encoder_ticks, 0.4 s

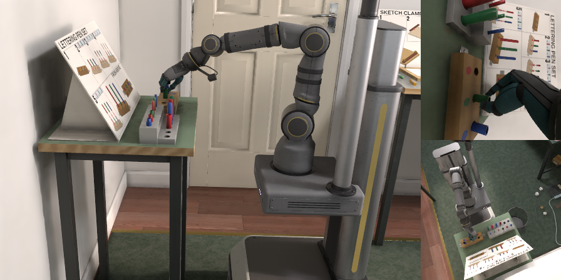R joints 10 -13 -3 116 17 26 -70, 489 -84 60, 36 -47 -81, 83 56 5, 4, tips 13 27 104, 13 50 106, 5 37 55. Torso joints 265. Base. Camera 371 1404 472, -2 -93 -37, -100 1 4
2161,1905,2018,3370,2244,2342,1248,4,13,27,104,13,50,106,5,37,55,265,0,0,2048

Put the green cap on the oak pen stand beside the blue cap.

2160,1905,2018,3376,2246,2335,1246,0,13,34,102,14,44,103,5,37,55,265,0,0,2048
